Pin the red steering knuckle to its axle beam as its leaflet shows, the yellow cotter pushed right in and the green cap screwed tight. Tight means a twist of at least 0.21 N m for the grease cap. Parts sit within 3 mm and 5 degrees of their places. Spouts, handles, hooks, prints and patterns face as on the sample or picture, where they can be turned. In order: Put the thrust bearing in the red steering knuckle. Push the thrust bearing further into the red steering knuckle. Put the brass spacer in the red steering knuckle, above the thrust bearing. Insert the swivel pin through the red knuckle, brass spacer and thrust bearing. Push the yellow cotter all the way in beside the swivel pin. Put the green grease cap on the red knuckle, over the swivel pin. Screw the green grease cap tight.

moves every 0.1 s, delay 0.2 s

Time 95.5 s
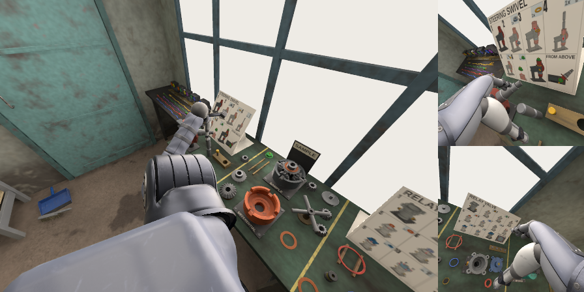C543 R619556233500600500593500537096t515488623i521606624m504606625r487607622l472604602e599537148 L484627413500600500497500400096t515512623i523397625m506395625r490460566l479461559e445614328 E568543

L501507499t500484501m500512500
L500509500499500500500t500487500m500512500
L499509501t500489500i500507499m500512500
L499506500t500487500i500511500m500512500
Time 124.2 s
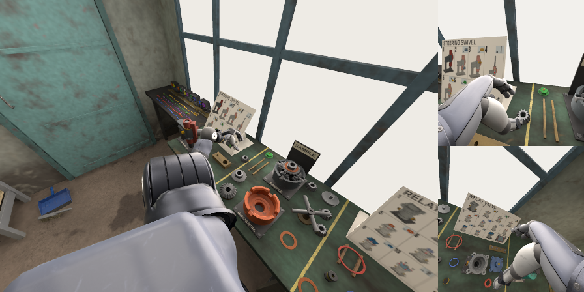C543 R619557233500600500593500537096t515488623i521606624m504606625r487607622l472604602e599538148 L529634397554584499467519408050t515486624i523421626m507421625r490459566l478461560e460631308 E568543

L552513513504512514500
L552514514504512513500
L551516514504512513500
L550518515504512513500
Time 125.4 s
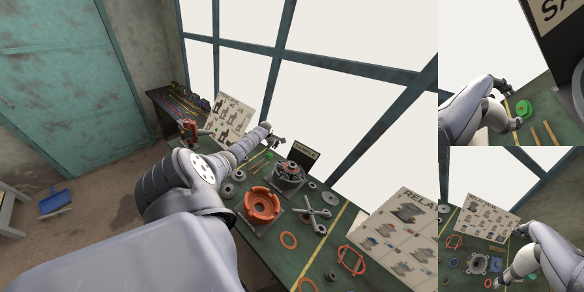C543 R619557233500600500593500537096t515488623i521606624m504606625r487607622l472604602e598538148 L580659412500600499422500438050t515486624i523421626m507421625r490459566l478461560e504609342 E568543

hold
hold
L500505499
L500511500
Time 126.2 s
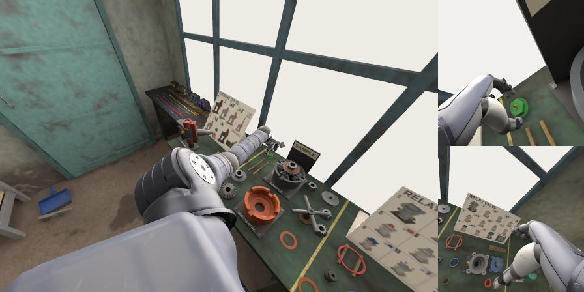C543 R619557233500600500593500537096t515488623i521606624m504606625r487607622l472604602e599538148 L581666412501600500421500438050t515486624i523421626m507421625r490459566l478461560e506609341 E568543

L500506499t500494500i500505500m500505500
L500503500i500505500m500505500
Lt500496500i500506500m500505500
Lt500497500i500506500m500505500
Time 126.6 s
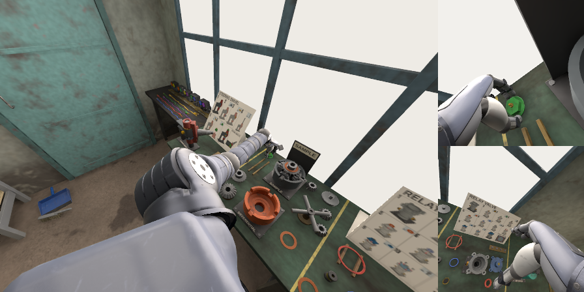C543 R619557233500600500593500537096t515488623i521606624m504606625r487607622l472604602e599538148 L581670412500600500421500439041t515481624i523425626m507425625r490459566l478461560e508609341 E568543

Lt500497500i500506500m500505500
Lt500496500i500506500m500500499
Lt500496500i500507499
Lt500500499i500507500m500499500
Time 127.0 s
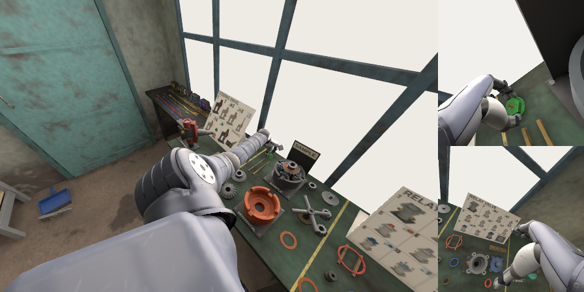C543 R619557233500600500593500537096t515488623i521606624m504606625r487607622l472604602e599538148 L581670412501600500421500439034t515479624i524431626m506429626r490459566l478461560e508609341 E568543

Lt500495499i500504499m500503500
Lt502486497i499507498m500507499r500500498l501499498
Lt503477495i498509497m499510497r500500497
Lt503477494i498511497m499509497l501500497
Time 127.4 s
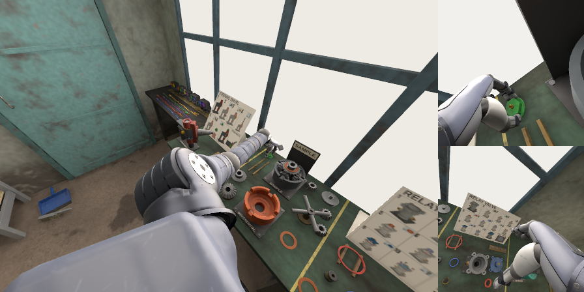C543 R619557233500600500593500537096t515488623i521606624m504606625r487607622l472604602e599538148 L581670412501600500421500439032t514479624i524434626m506429625r490459566l478461560e508609341 E568543

L500499500t503477494m499511496r500500497l501500497
L500494500i499512496r500500497
L499486500500499500500i498514496m500508498l500500498
L492476498500495500500r500500497l500500498
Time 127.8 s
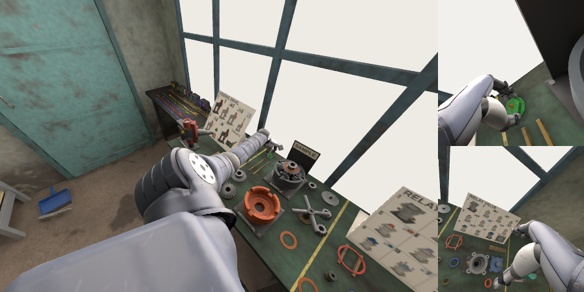C543 R619557233500600500593500537096t515488623i521606624m504606625r487607622l472604602e599538148 L581669412500600500421500439029t515477624i524433626m506432624r490459562l479461556e508609341 E568543

L484470494500491500500
L475467492500487500500t502478494r500499497l500499498
L467466491500483500500e471515492
L462467493500481500500
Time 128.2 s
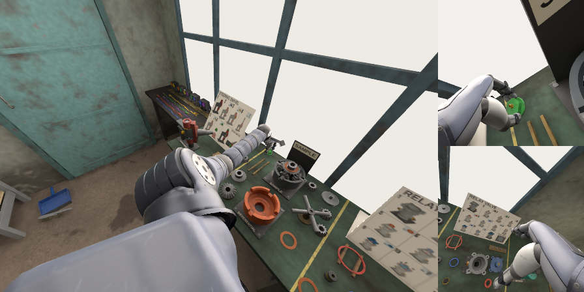C543 R619557233500600500593500537096t515488623i521606624m504606625r487607622l472604602e599538148 L576659411501600500427500431029t515477624i524433626m506433625r490459559l479460554e501612341 E568543

L461468495499481500500m500507498r500499498l500499498
L460468498499481501500
L458470500499480501500
L456471502500480501500
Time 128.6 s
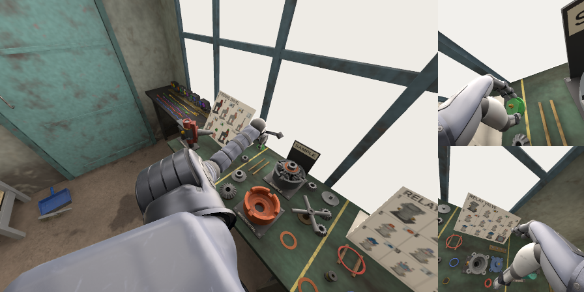C543 R619557233500600500593500537096t515488623i521606624m504606625r487607622l472604602e599538148 L560645408501600500449501414029t515477624i524433626m506433625r490458557l478459552e489618337 E568543

L455471505500481501500
L454472507499481500500
L453474508499481500500
L452476510499481501500
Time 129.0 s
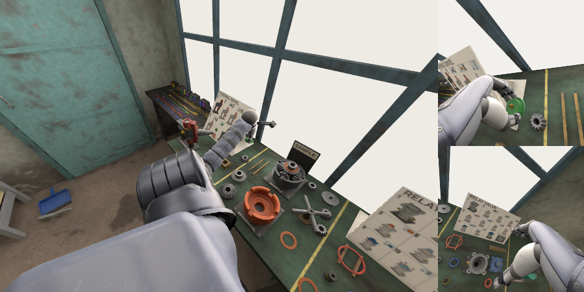C543 R619557233500600500593500537096t515488623i521606624m504606625r487607622l472604602e599538148 L541632409500600500476500403029t515477624i524433626m506433625r490458556l478459551e481618337 E568543

L452476512500481501500
L451477513500480501500
L451479513499481501500
L452480514499481500500
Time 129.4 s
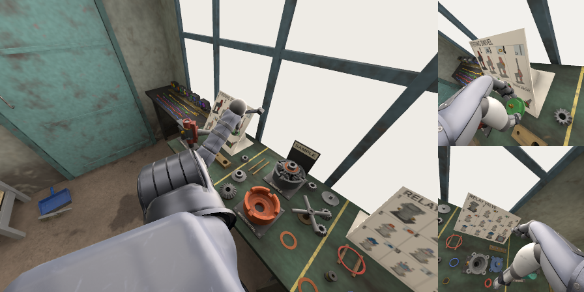C543 R619557233500600500593500537096t515488623i521606624m504606625r487607622l472604602e599538148 L521622414500600500504500400029t515477624i524433626m506433625r490458556l478459551e475617338 E568543

L452482515500481500500
L452484515500481501500
L453485515500481501500
L455486515500481501500
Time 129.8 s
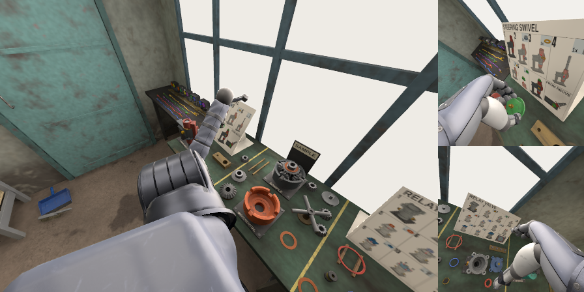C543 R619557233500600500593500537096t515488623i521606624m504606625r487607622l472604602e599538148 L500614420501600500532499405029t515477624i524433626m506433625r490458556l478459551e472613342 E568543

L456488515500481501500e490485511
L457491515500481501500
L458493514500481500500
L461495513500481500500
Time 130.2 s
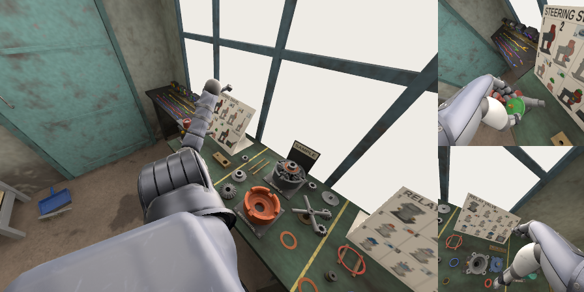C543 R619557233500600500593500537096t515488623i521606624m504606625r487607622l472604602e599538148 L480609427500600499558499418029t515477624i524433626m506433625r490458556l478459551e468607346 E568543

L464496512500481501500
L467499510500481501500
L470502508501481501500
L474506506501481501500
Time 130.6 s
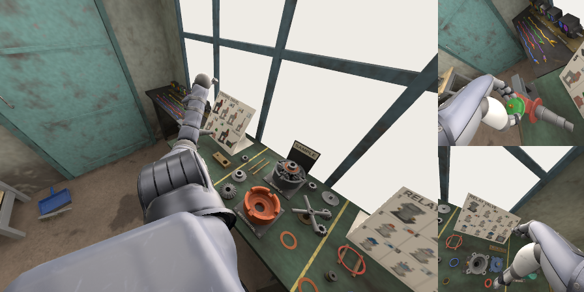C543 R619557233500600500593500537096t515488623i521606624m504606625r487607622l472604602e599538148 L463607433500600499579499438029t515477624i524433626m506433625r490458556l478459551e466601350 E568543

L478509505500483500500
L486510503500489500500
L494510501500495500500
L499507499
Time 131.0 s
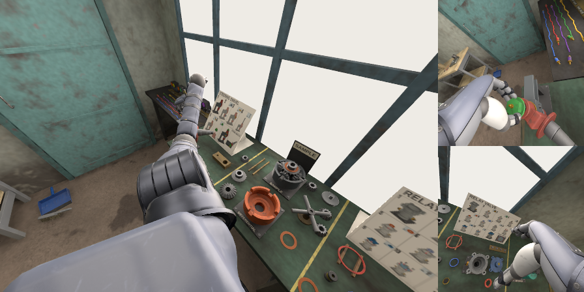C543 R619557233500600500593500537096t515488623i521606624m504606625r487607622l472604602e599538148 L452610435501600499592499461029t515477624i524433626m506432625r490458556l478459551e466597353 E568543

L500502499
hold
Lt501478494r499499499
L500499500500500501500t501475493i498516495m500508497
L501501500499500502500t502472491i498517494m500509496
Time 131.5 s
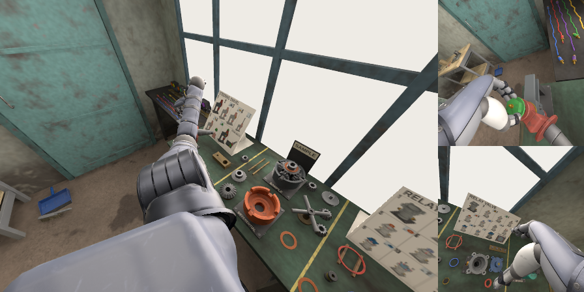C543 R619557233500600500593500537096t515488623i521606624m504606625r487607622l472604602e599538148 L452613435501600499593499463029t515477624i524433626m506433625r490458556l478459551e466597353 E568543

L501504500499500503500t502470491i498519494m500511496
L501505500499500502500
L500505500t503470490
L500504500
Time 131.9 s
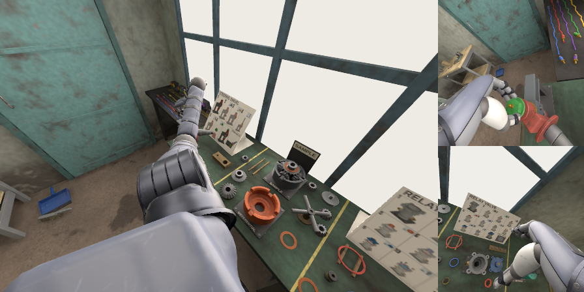C543 R619557233500600500593500537096t515488623i521606624m504606625r487607622l472604602e599538148 L452614436498600498593501463029t514476624i524433626m506432625r489457556l478459551e467597353 E568543

L500504500500503500500
L500502500499516500500e489508492
L501501500499532499500t505470491
L501501500498544498500
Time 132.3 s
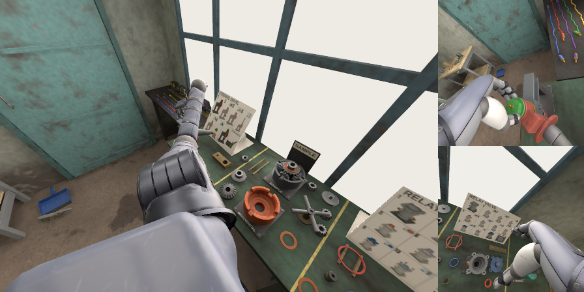C543 R619557233500600500593500537096t515488623i521606624m504606625r487607622l472604602e599538148 L452616436497600498592502462028t513476624i525434626m507432625r489457556l478459551e467598352 E568543

L501501500498552498500
L501501499498555499500
L501501499498556499500e478501489
L501501499498556498500
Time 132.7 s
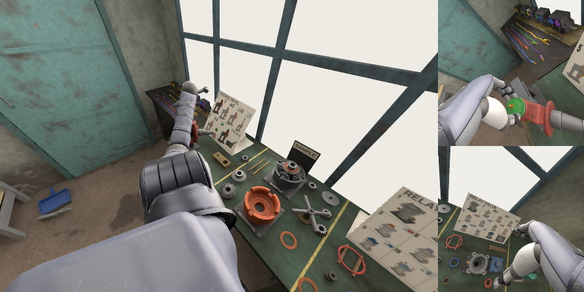C543 R619556233500600500593500537096t515488623i521606624m504606625r487607622l472604602e599538148 L453616436497600497554499416028t514476625i525433626m507432625r489457556l478459551e459605346 E568543

L501501499498554498500
L501501499498548499500t505470489i496520493
L501500499498540499500
L501500499498524499500
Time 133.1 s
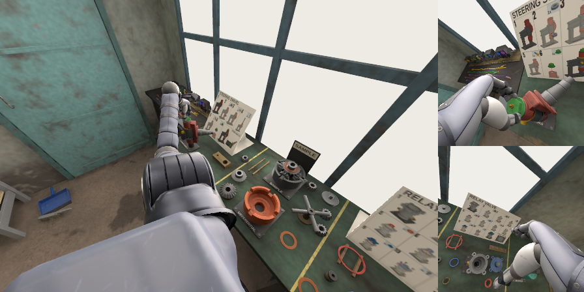C543 R619556233500600500593500537096t515488623i521606624m504606625r487607622l472604602e599538148 L453616436497600498475498403029t515477625i525433626m506433625r489457556l478459551e450602344 E568543

hold
hold
Lt502470490i498519493m500509497
L501500499500501501500t501477493i499515495m500507498
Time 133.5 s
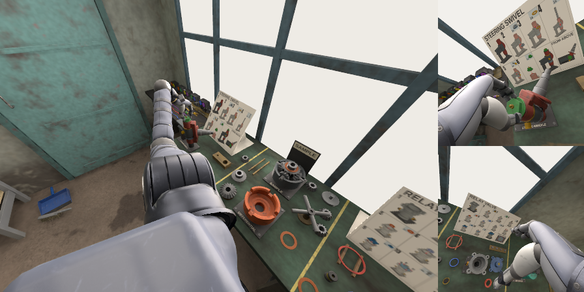C543 R619556233500600500593500537096t515488623i521606624m504606625r487607622l472604602e599538148 L453616435498600498440497420028t516477625i523433626m506434624r489457556l478459551e449596347 E568543

L500500499501505499500t500492499i499505499m500502500
L500500499501508498500t501501500i500499500m500499500
L500500499500510498500t501502500i499497500m500498500
L499500499500509499500t501503500i500496500m500497500
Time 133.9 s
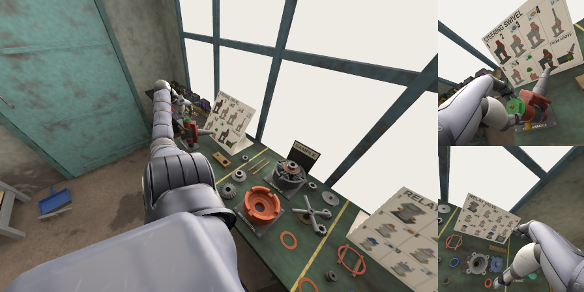C543 R619556233500600500593500537096t515488623i521606624m504606625r487607622l472604602e599538148 L453616435499600499437499422029t516477625i524433626m506434625r489457556l478459551e448596347 E568543

Lt500504500i500496500m500496500
L499499500500499501500t499510499i500488499m500488500r500502504l500500503
L499498500500492501500t499516499i500482499m500479500r500501504l500501503
L499498499500485500500i500484499m500483500r500502507l501502506
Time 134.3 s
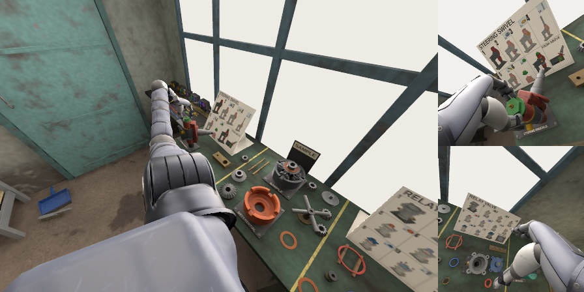C543 R619556233500600500593500537096t515488623i521606624m504606625r487607622l472604602e599538148 L453616435501600500429501430036t516481625i523429626m506430625r489457556l478459551e448593348 E568543

L499499499500474500500t500508500m500491500l501501503
L500500500500464500500r500500504
L500500500500454500500r500500502l500500502
L500500500500448500500r500500502
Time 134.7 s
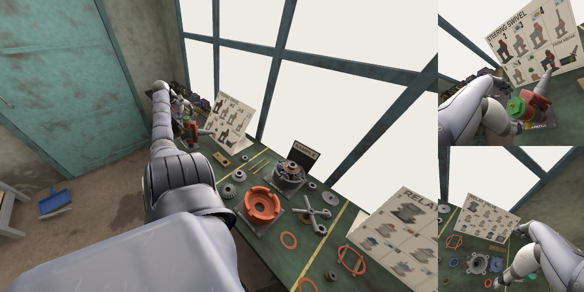C543 R619556233500600500593500537096t515488623i521606624m504606625r487607622l472604602e599538148 L452615435500600500447500415069t515496624i523411625m506411625r490459562l478460556e449598345 E568543

L501500500500445500500r500500502
L501500500500444500500l501500502
L501500500500444500500r500500501
L500499501499445500500
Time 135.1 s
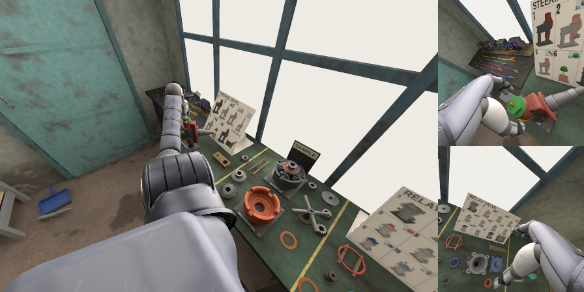C543 R619556233500600500593500537096t515488623i521606624m504606625r487607622l472604602e599537148 L452615435500600500518500402071t515496624i523411625m506411625r490459565l478461558e454606342 E568543

L500499501499451500500
L498499500500460501500
L491500501500476501500
L483500502
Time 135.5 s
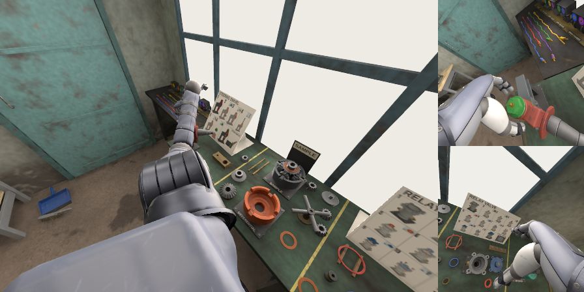C543 R619557233500600500593500537096t515488623i521606624m504606625r487607622l472604602e599537148 L452615435501600500583499444071t515496624i523411625m506411625r490459566l479461559e464602349 E568543

L480500499e489497499
L481500496
L482500496500500500500t499498500
L482500499
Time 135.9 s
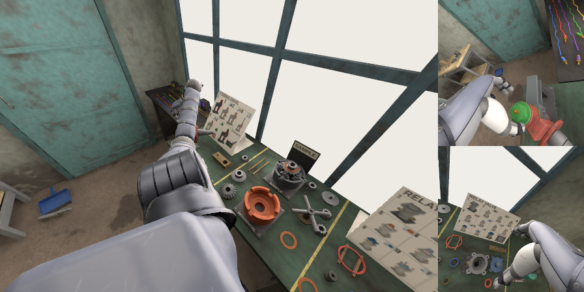C543 R619557233500600500593500537096t515488623i521606624m504606625r487607622l472604602e599538148 L447616435500600500593500463072t516497624i523411625m506411625r490459566l479461559e464599352 E568543

L484500505t500493501
L486500511t502492501
L491500515t504492501
L498501517t506494501
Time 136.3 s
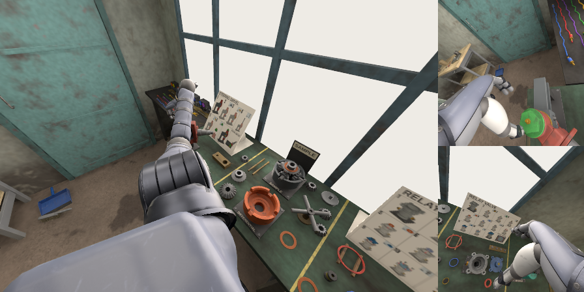C543 R619557233500600500593500537096t515488623i521606624m504606625r487607622l472604602e599538148 L440616435500600500593500463074t511500624i523411625m506411625r490459566l479461559e461598351 E568543

L505501517t507497500
L510500515t507501500
L515500509t506504500
L517500503t504506500
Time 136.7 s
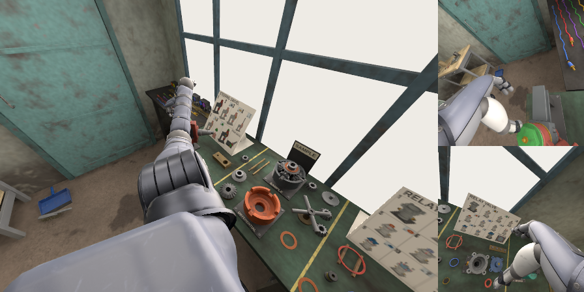C543 R619557233500600500593500537096t515488623i521606624m504606625r487607622l472604602e599538148 L438616441500600500593500463064t513489625i523411625m506411625r490459566l479461559e462592355 E568543

L517501496t502508500
L515501491t499509500
L509500486t496509500
L503499483t494507499
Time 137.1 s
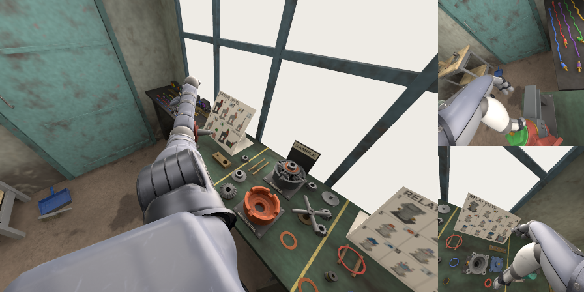C543 R619557233500600500593500537096t515488623i521606624m504606625r487607622l472604602e599538148 L444616443500600500593500463064t521490625i523411625m506411625r490459566l479461559e465591356 E568543

L497500483t493504499
L491500486t493501499
L486500490t493498500
L484500495t495496500
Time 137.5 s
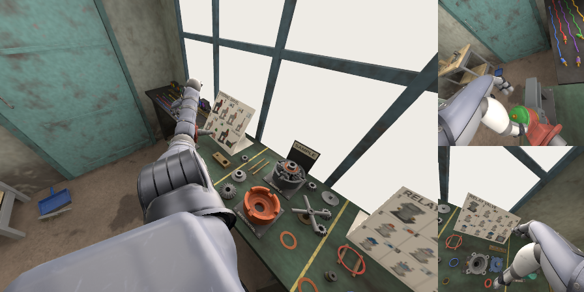C543 R619557233500600500593500537096t515488623i521606624m504606625r487607622l472604602e599538148 L446616437500600500593500463074t519500624i523411625m506411625r490459566l479461559e464597352 E568543

L484500502t497495500
L485500508t499494500
L489500513t502494501
L495500516t504495501
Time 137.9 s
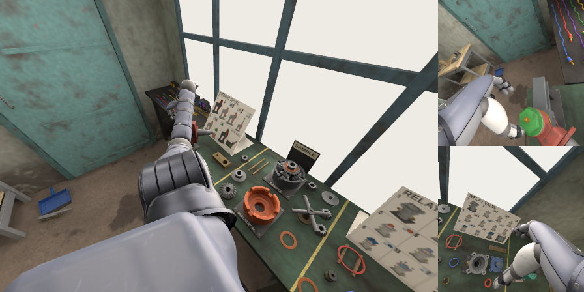C543 R619557233500600500593500537096t515488623i521606624m504606625r487607622l472604602e599538148 L440616435500600500593500463074t511500624i523411625m506411625r490459566l479461559e462599351 E568543

L502500517t506496501
L508500516t508498501
L514501512t509502501
L517501506
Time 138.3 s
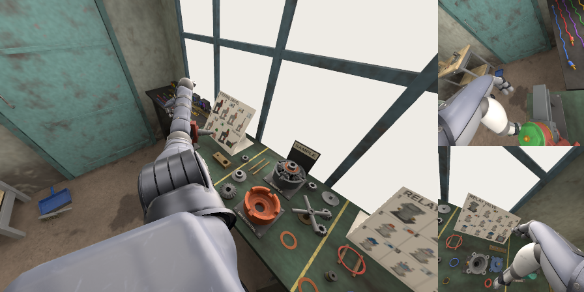C543 R619557233500600500593500537096t515488623i521606624m504606625r487607622l472604602e599538148 L438616441500600500593500463066t509492624i523411625m506411625r490459566l479461559e462593355 E568543

L517501498t505507500
L516500492t501509499
L513500487t498510499e498513493
L507500484t495509499
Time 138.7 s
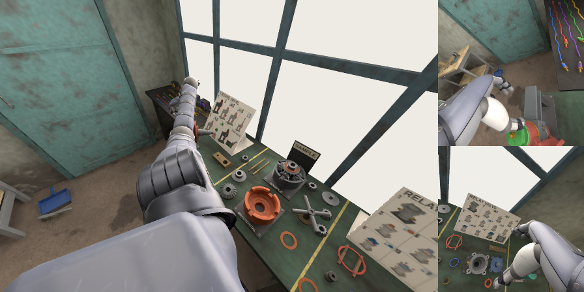C543 R619557233500600500593500537096t515488623i521606624m504606625r487607622l472604602e599538147 L443616443500600500593500463063t520489625i523411625m506411625r490459566l479461559e465590356 E568543

L500500483t494506499
L494500484t493503500
L488500488t493499500
L485500493t494497500
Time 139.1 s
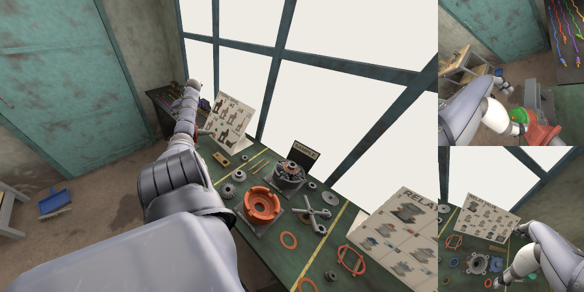C543 R619557233500600500593500537096t515488623i521606624m504606625r487607622l472604602e599538148 L446616438500600500593500463074t520500624i523411625m506411625r490459566l479461559e463596353 E568543

L484500500t496494500
L484500505t498493500
L487500511t501493501
L492500515t503494501
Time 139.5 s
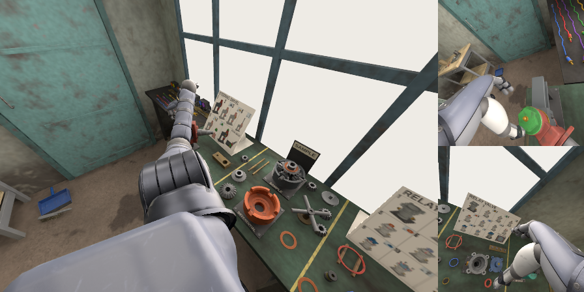C543 R619557233500600500593500537096t515488623i521606624m504606625r487607622l472604602e599538148 L441616435500600500593500463076t512501624i523411625m506411625r490459566l479461559e461599351 E568543

L500501517t505495501
L504501517t507497501
L501500514t508500501
L499500511t505497500i501505500m500504500
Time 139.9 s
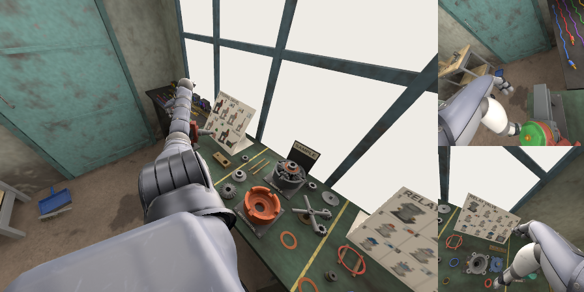C543 R619556233500600500593500537096t515488623i521606624m504606625r487607622l472604602e599538148 L437616440500600500593500463067t509493624i523411625m506411625r490459566l479461559e461593354 E568543

L513500510t501497500i501512501m500511501
L529500509t499501499i500502500m500501500
L532500498t500492500i499504500m500504500r500500499l500500499
L526500484t499498500i500503500m500504500r500501500l500501500
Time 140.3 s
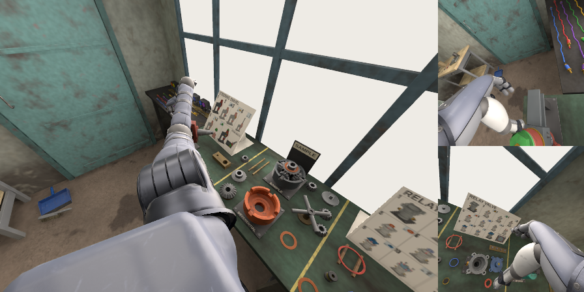C543 R619557233500600500593500537096t515488623i521606624m504606625r487607622l472604602e599538148 L440616445500600500593500463059t516490625i524416625m506415625r490459566l479461559e463587357 E568543

L518500473t500496500m500505500
L511500470t500498500i500501500m500501500
L504500480t501485498i499506499m500505499r500499498l501499499
L501500492t500498500i500501500m500502500r500499500l501500500
